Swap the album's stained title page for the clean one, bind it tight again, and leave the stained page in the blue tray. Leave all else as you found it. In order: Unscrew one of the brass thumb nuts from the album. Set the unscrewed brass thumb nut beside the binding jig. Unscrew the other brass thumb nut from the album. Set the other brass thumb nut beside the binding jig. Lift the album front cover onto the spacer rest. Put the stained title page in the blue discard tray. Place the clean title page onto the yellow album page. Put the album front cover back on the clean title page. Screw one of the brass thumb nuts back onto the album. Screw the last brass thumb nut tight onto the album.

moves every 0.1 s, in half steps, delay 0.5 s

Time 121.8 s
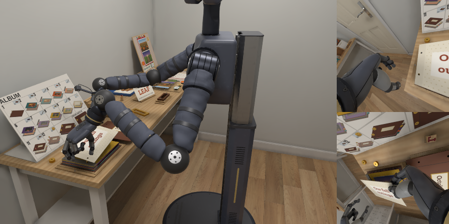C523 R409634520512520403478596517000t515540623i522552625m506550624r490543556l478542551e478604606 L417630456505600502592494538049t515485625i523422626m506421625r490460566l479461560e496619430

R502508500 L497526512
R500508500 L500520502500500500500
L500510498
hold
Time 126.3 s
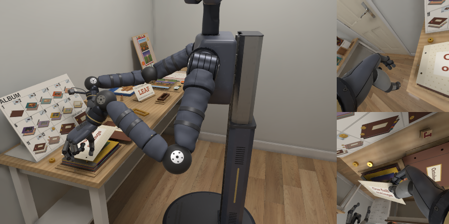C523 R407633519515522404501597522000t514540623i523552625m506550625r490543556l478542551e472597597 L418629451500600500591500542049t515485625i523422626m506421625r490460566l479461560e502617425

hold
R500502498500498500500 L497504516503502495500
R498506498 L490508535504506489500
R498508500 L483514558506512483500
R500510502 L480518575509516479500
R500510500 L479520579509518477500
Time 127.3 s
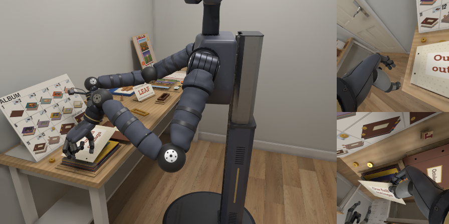C523 R407634519516523404500597523000t514540623i523552625m506550624r490543556l478542551e472597597 L415631460510599503593489536049t515485625i523422626m506421625r490460566l479461560e493618432

R502508500 L500520502
L500510500
Rt500535480
hold
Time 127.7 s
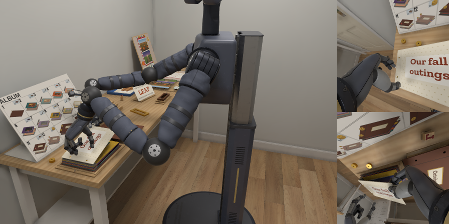C523 R407637520515522404500597523000t514540623i523552625m506550625r490543556l478542551e473598596 L412637474524597506594475525049t515485625i523422626m506421625r490460566l479461560e485619440

hold
R505502507513498507500t499519492i499494497m499490494 L500508500
R510504512526498512500t499500500i500499500m500499500 L500516500
R509512516532498511500t500498500i500501500m500501500 L502514500
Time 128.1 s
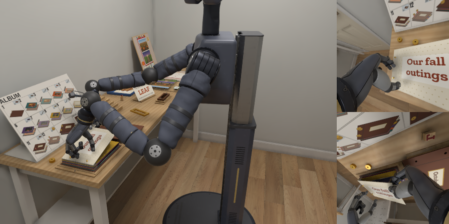C523 R407638520515523404500597523000t514540623i523552625m506550625r490543556l478542551e473598596 L412640475525597506593474525049t515485625i523422626m506421625r490460566l479461560e486620440

R506518522535500508500t500498500i500503500m501502500 L502508500
R506518520536500506500t500497499i500504499m501503499e488476499
R506518511536500506500t500494500i500508500m501510500r500499502l500499501e486474491
R503516505536500506500m501511500r500497503l501497503
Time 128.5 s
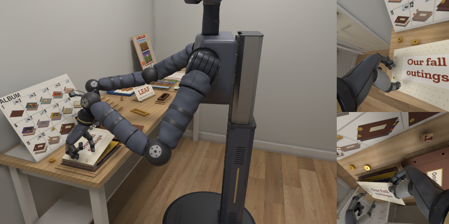C523 R408639520515532407496595532000t514539624i523553625m504551625r490543556l478542551e473597598 L412642475525597506593474525049t515485625i523422626m506421625r490460566l479461560e487621440

R504514501534500505500m500507500r500498506l500499504
R502512500530500504500m500502500r500499504l500499503e487476473 L500500500
R500514500528500504500r500500503l500501504e486470470
R499506506532500505500r500500502l501499504e484460470
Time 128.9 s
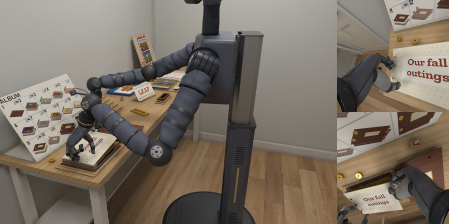C523 R409644525513556418491583556007t515535623i523557624m506556625r490542556l478542551e471593598 L412643475525597506593474525049t515485625i523422626m506421625r490460566l479461560e488621440

R499494514534500505500r500500502l501499504
R501470525532500505500m501503501r500500502e486456489
R504450528528500504500t500500501r500500502
R504462519516500503500r500500502
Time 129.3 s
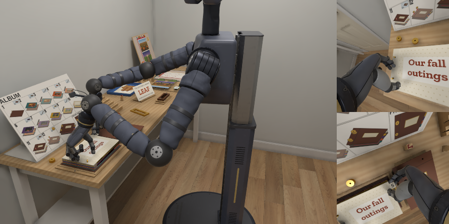C523 R409647525510574434488567573015t515531624i523562625m506560624r490540561l478540556e468588592 L412643475525597506593474525049t515485625i523422626m506421625r490460566l479461560e488621440

R503486507r500500502
hold
Rm499500500
R502500500502498500500t500496499i501504500m499504500 L500498502500502500500
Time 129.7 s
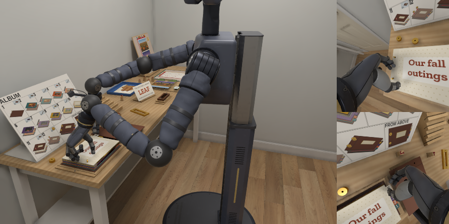C523 R409642531507588453486547587016t515531624i523562625m507563625r490540564l479539559e465578589 L412643475525597506593474525049t515485625i523422626m506421625r490460566l479461560e488621440

R508496500503494503500t500488499i501513500m500512500 L501486516502512500500
R516490501505486505500t500481500i500520500m500519500 L498476536503524503500
R528490504510476510500 L495478560505538505500
R540492507514468513500 L493484578505550507500
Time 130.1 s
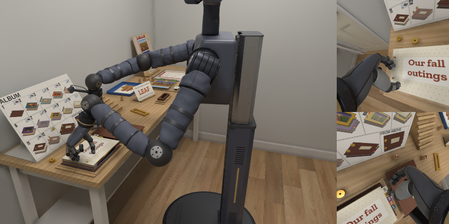C523 R410641532507589455486546588016t515531625i523562625m507563625r490540566l479539559e465577590 L412643475525597506593474525049t515485625i523422626m506421625r490460566l479461560e488621440

R546496506515464516500 L494492585507558508500
R546498506515462516500 L494496587509560506500
R546498504515462516500 L494500587507558506500
R546498506515462516500e500480527 L494500587507558508500
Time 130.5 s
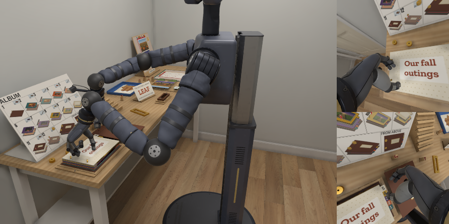C523 R413639532507591460475540588050t514515625i524580625m506580625r490540566l479539559e464577593 L411640482524597504597476507049t515485625i523422626m506421625r490460566l479461560e485620442

R548500506517462518500 L493498589509558508500
R548500506517462518500 L494498587509558508500
R548500504515462516500 L494500587509560508500
R546500506515462516500 L494500587507560508500
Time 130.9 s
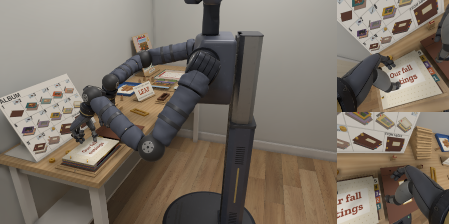C523 R423639534505596473446526580056t514511625i523582625m506583625r490540566l479539560e465575600 L410639501520598499591481464049t515485625i523422626m506421625r490460566l479461560e479619447

R546500506517462516500e499482506 L494500587507558508500
R548500506517462516500e498478502 L494500585509558508500
R548502504515462516500e498482500 L494500585509558506500
R548506506515464516500e498488498 L494504585507558508500
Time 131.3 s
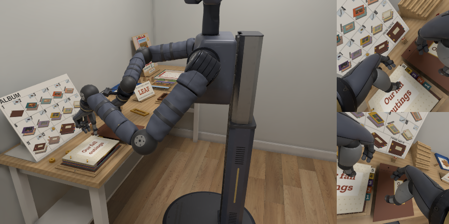C523 R433639535498599485423508563056t514511625i523582625m506583625r490540566l479539560e465571604 L408639520513599497567489426049t515485625i523422626m506421625r490460566l479461560e473617456

R548514506515464516500e498492491 L494516585507558508500
R544522505513466515500e500512498 L494528583509556508500
R532520505510474510500e504524501 L496528565507544506500
R520514504507484506500e505524505 L497522542503530505500
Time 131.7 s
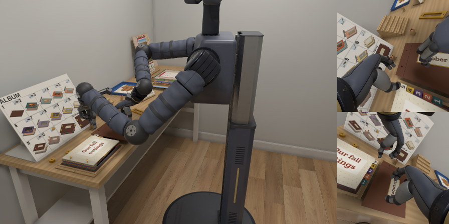C523 R443639537488599496408491538056t514511625i523582625m506583625r490540566l479539560e464567605 L406639539507600498529496404049t515485625i523422626m506421625r490460566l479461560e465613468

R510508500503492503500e505520507 L497512522502516502500
R506504499502496502500e504518509 L498506508502508502500
Re504516509
Re506520510 L500502502
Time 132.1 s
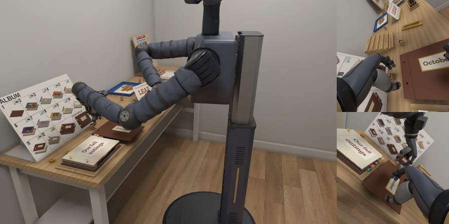C523 R452643539478598501403478513056t514511625i523582625m506583625r490540566l479539560e465569605 L405644556502600501489501401049t515485625i523422626m506421625r490460566l479461560e459606484

hold
hold
R500500500
hold
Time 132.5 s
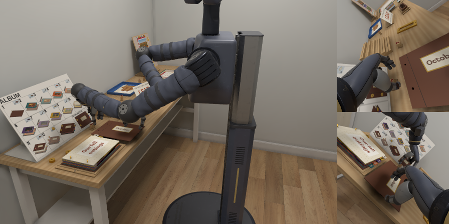C523 R453644539476597502403476509056t514511625i523582625m506583625r490540566l479539560e466573606 L405646559501600501480501402049t515485625i523422626m506421625r490460566l479461560e458603488

hold
R500514498500502500500 L505514505500504500500
R500528498500504500500 L509528508500508500500
R502532498 L507532508
R502526500e508528502 L502526502
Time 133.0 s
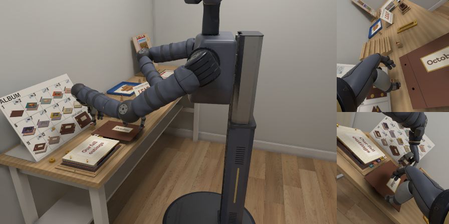C523 R453644539476597502403476509056t514511625i523582625m506583625r490540566l479539560e466574607 L404646560500600501481502402049t515485625i523422626m506421625r490460566l479461560e458603489

R498516502e509524508 L502516498
R495508503e508520510 L505506497
R493502503 L507502497
R491500504 L509500496
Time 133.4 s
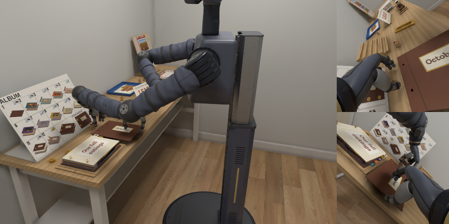C523 R454649539476597503403476510056t514511625i523582625m506583625r490540566l479539560e467578606 L406650561501600501477502403049t515485625i523422626m506421625r490460566l479461560e459604491

R489500504 L509500496
R491500502t501501500 L509500496
R495496503 L507496497t502500500
R497490503 L504492499i501500500
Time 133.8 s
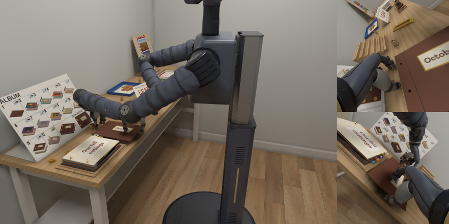C523 R453651539476597503403476510056t514511625i523582625m506583625r490540566l479539560e468582608 L406653561501600501477502403049t515485625i523422626m506421625r490460566l479461560e460606490

R498484502t499507499 L502486500t504500500
R498476502t498508499 L502476500
R498452502t498509499 L502452498i501501500
R498434502t498510500e492460507 L502434498t504501500
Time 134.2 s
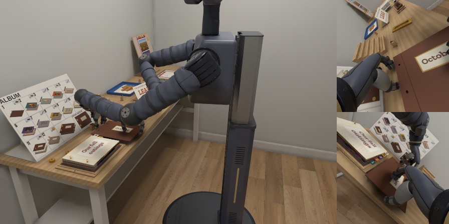C523 R451651539476597502403476510061t516506625i523582625m506583625r490540566l479539560e468581609 L408652560500600502477502403048t513485625i523421626m506421625r490460566l479461560e460607488

R498452502t498511500 L502452498
Rt498512500 Lt505501500
R496496501t497512500
Rt497512500
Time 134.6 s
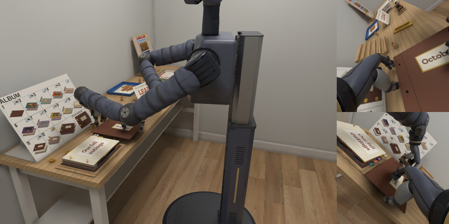C523 R451645539477597502403476510061t516506624i523582625m506583625r490540566l479539560e468579610 L408647560500600502477502403048t513484624i523421626m506421625r490460566l479461560e459606488

Rt497513499 Lt505500500i501501499
hold
Rt498514499 Lt506500500
R493498503502498502500t498514499 L498500489500494498500i502500500
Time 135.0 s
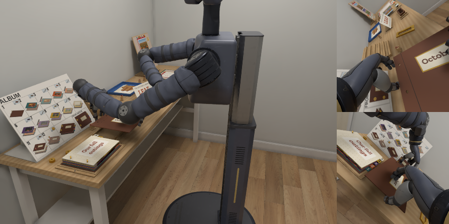C523 R452639539477597502403477510060t516508624i523582625m506583625r490540566l479539560e467575610 L408641560500600502477501403048t514485624i523422626m506421625r490460566l479461560e458604487

R493498503502496502500t498514499 L493500476500486498500
R491498502t498515499 L487500456500476498500
R489498504 L482500443498468498500t506501500
R485498503500498502500t498516499 L483502437499466496500i501501501
R483498504 L485500437501464496500
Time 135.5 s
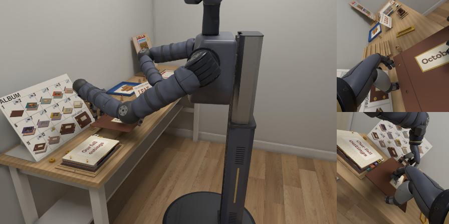C523 R452639539477597502403477510059t515509624i523582625m506583625r490540566l479539560e467575610 L407640560500600502478502402048t514485624i523422625m506421625r490460566l479461560e458604486

R480498506t499516499 L487502438500464498500t506501501
R479496504502498502500 L489502438498466498500t507501501
R477496501t502517499 L491502437499466496500
R475498501500498502500 L493500437501464496500i500501500
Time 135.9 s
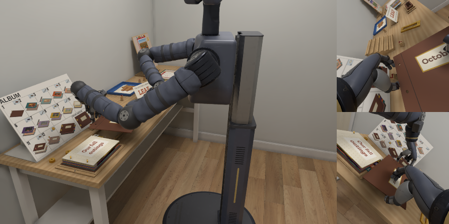C523 R451639539477597502403476508058t514509624i523582625m506583625r490540566l479539560e467574611 L403640550501600502497502400048t514485624i524421625m506421625r490460566l479461560e460608477

R473498500t504517499 L497500438501464496500
R471496500t505516499e499488506 L501500439501466496500
R469496500500498502500t506516499e498484500 L503502439501466496500
R468496497t507515499 L505502440501464496500
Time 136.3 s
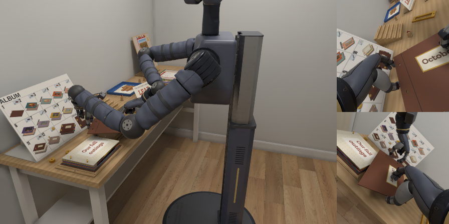C523 R448639540476597502403476506058t511510624i523582625m506583625r490540566l479539560e467573613 L399641536502600502524501403048t515485625i524422626m506421625r490460566l479461560e464612466

R466496497t508515499 L506502442501464496500t507500500i501500499
R466496495500500502500t509515499 L508500444500464498500
R465496492498498502500t510515499 L510500445502464498500t507500499
R463496490498498502500t511514499 L512500445503466497500
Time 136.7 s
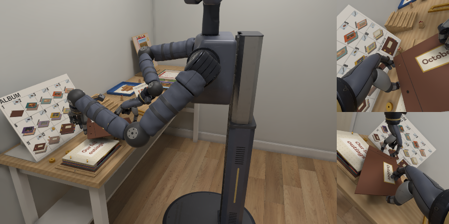C523 R443639540477597502403477505056t510512624i523582625m506583625r490540566l479539560e467571614 L398641522503600503548501412048t515485625i523422626m506421625r490460566l479461560e470615456

R463496490 L513500448503466497500i501500500
R462496486500498502500t511513499 L515500450502464498500t507500500
R461496483t511512499e494492482 L517500450502464498500
R461496483t512511499e494492482 L518500453503464497500
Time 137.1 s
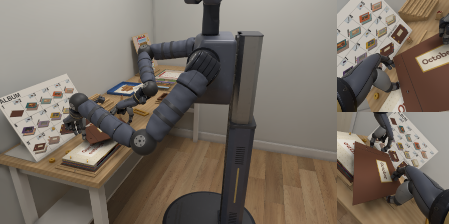C523 R437639540477597502403477503055t511513624i523582625m506583625r490540566l479539560e467570614 L398641508503600504570501429048t515485625i523422625m506421625r490460566l479461560e477618448

R459496481498498502500t512510499e494496480 L520502455503464497500i502501501
R461496479t512509499 L521502460502466498500t507501501
R469496481t513508499 L518500471502474498500t508501501
R479496483t513507499 L514498485502484498500i501501500
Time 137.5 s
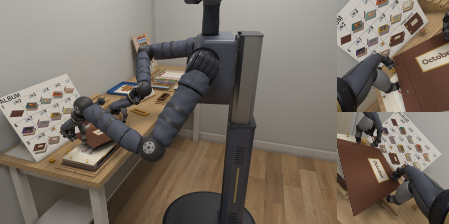C523 R430639538477597502403477501053t512514624i523582625m506583625r490540566l479539560e467569613 L400641495503600506586501449048t515484624i523422625m506421625r490460566l479461560e485620441

R488496487 L509500496500492498500
R494496489t513506499 L505500503500496500500
Rt513505499 L503500507
hold
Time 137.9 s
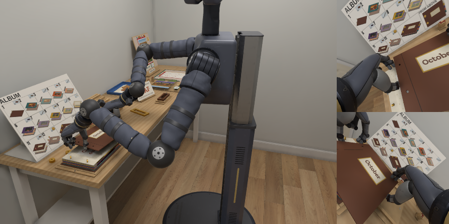C523 R422639536477597501403477500052t513515624i523582625m506583625r490540566l479539560e466569610 L403641484502600508596501473048t515484624i524421626m506421625r490460566l479461560e491621437

R500498492t513505499 L505500507502500498500
Rt513505500 Li500501499
Rt513505500 Lt508501500
hold
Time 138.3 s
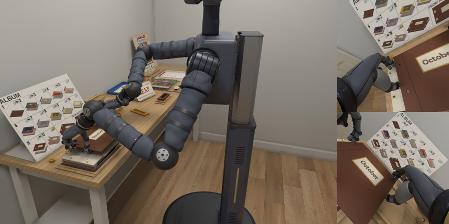C523 R420639535477597501403477500053t514514624i523582625m506583625r490540566l479539560e466569609 L404641482501600508598500479048t515484624i524422626m506421625r490460566l479461560e493622436

Rt512505500
hold
R499496487 L501500506
R492498472500500500500 L494504489i501500501
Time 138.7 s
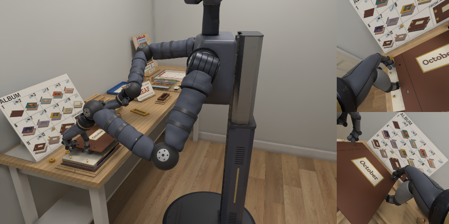C523 R420639535477597501403477500055t515512624i523582625m506583625r490540566l479539560e466569609 L405641482502600508598500479048t515485624i524422625m506421625r490460566l479461560e493622436

R486502452 L488508469504498499500
R483506439e490510441 L483510455
R481506437t511507499e492508441 L481510455
R484504450e496516452 L487508466t509500500
R491504465e500524469 L494506482
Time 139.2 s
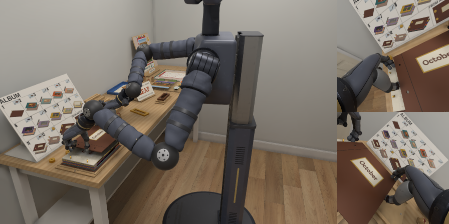C523 R419639534477597501403477500057t515511625i523582625m506583625r490540566l479539560e465569607 L404641481502600508598500478048t514485624i524422625m506421625r490460566l479461560e493621435

R496504481e503522486 L498506498
R501504488e504522493 L501506506i500500499
R502504490t511507500e503518495 L502508509
R500504492 L502510509
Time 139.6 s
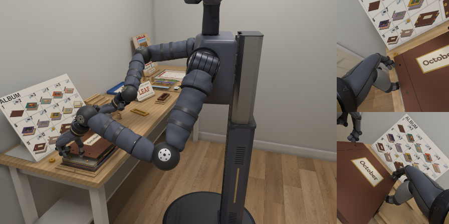C523 R415641523477597502403477499057t515511624i523582625m506583625r490540566l479539560e464572597 L400643470502600509598500479048t514485624i524422626m506421625r490460566l479461560e493619432

R500506492 L502510509
R502506492 L502508509
R502506490 L502510509i500500501
R500508490 L502512509
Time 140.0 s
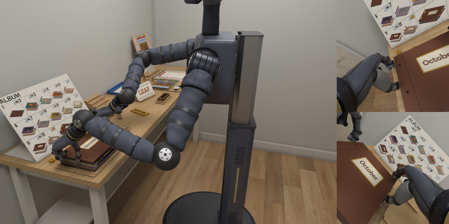C523 R414642521477597502403477500056t516511624i523582625m506583625r490540566l479539560e465576596 L399645468502600509598500479048t515485624i524422625m506421625r490460566l479461560e494619431

R500508492 L502514509t510501501
R500506492t510505499 L502514509
Lt510501500
hold
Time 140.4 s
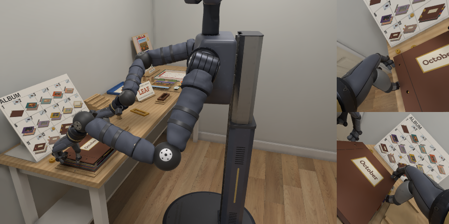C523 R414644521477597502403477500056t516512624i523582625m506583625r490540566l479539560e465577596 L399646468502600510598500479048t515485624i524422625m506421625r490460566l479461560e494619431

Rt510505500
hold
hold
R502494490 L502500509
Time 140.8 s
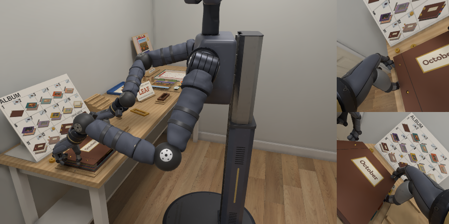C523 R414646521477597502403477499056t516512624i523582625m506583625r490540566l479539560e465578596 L399648468502600510598500479048t515485625i523422626m506421625r490460566l479461560e495619432

R502490490 L502496509
R500490492 Li501500499
hold
R502496492t510506500
hold
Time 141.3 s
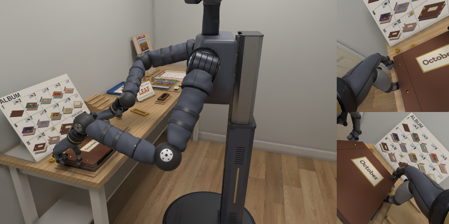C523 R414646521477597502403477500056t515511624i523582625m506583625r490540566l479539560e465578596 L400648468502600510598500479048t515485624i523422626m506421625r490460566l479461560e495619432

hold
R502496492498502500500 L502498511502500498500
R502496492498502498500 L502500511
R502498492 L502502509i500500501
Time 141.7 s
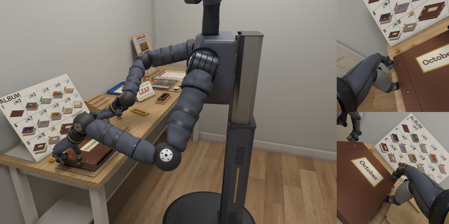C523 R414645521477597502403477499057t515511624i523582625m506583625r490540566l479539560e465578596 L400647468502600509598500479048t515485624i524422625m506421625r490460566l479461560e495619432

R502502492 L502504509
R502504492 L502506509t510500501
R502504492 L502508509
hold
Rt509506499
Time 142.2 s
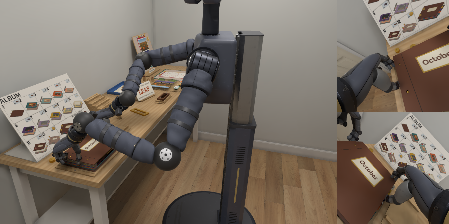C523 R414645521478597502403478500057t515511625i523582625m506583625r490540566l479539560e465577596 L400647468503599510598499479048t515485624i524422625m506421625r490460566l479461560e494619432

Lt509500500
hold
R502498492 Lt509500499
R504498499 L499500504
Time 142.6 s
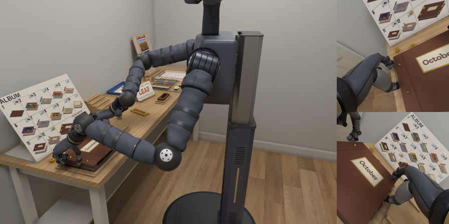C523 R414646521478597502403478500056t515511625i523582625m506583625r490540566l479539560e465578596 L400649468503599510598499479048t515485625i524422626m506421625r490460566l479461560e495619432

R507498506t510505500 L497500497i501501499
R506498510t509504500 L497500495t508500500
R506498510t506502500 L497498495t505500500i500500499
R505490505t503501500e497488503 L498490498t503500500i499499500
R502480502t500500501 L498480500t501500500
R500464500t498499501 L498462500t499500500
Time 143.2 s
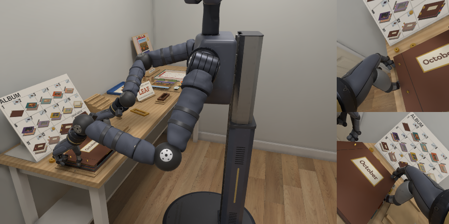C523 R415646522478597502403478500054t518514624i523582625m506583625r490540566l479539560e465578597 L399649467503599510598499478048t518485624i524422626m506421625r490460566l479461560e495619432

R501450504t494497500 L498450502t497500500
R508456518t493497499 L491464514498496500500t495500500
R515468534 L481486533496492499500t495500500
R520466558500500502500t497498500e508470559 L465500556494486499500
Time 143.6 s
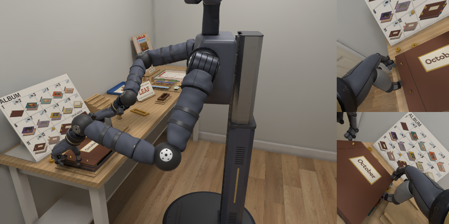C523 R416644523477597501403477500052t523515624i523582625m506583625r490540566l479539560e465576599 L399647467503599511598499479049t521485624i524422625m506421625r490460566l479461560e494619431

R525458573e515466575 L452500571494480501500
R525464565498500502500e518474569 L448498579491478502500
R519474545e514478548 L450500581491480502500
R509488523 L451512575493480503500
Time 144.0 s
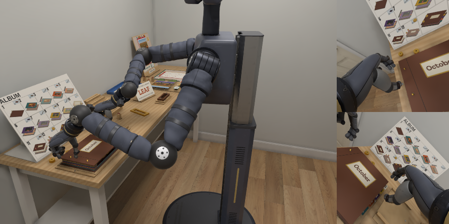C523 R418635527477597502403477500055t516512624i523582625m506583625r490540566l479539560e465572604 L397640470503600509598499482048t517485624i523422625m506421625r490460566l479461560e489617433

L455526564493482503500
L469528547496488501500
L482524529498492502500
L491514514498496502500
